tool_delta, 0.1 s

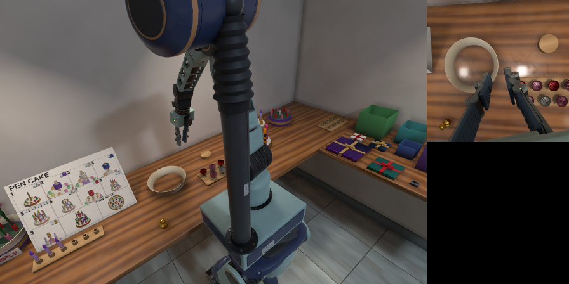R -214 529 886, -22 95 22, 68 -1 73, 26. Base. Camera 773, -6 53 85, 99 11 0

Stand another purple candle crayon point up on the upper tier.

R504443512504501492500 B500500500
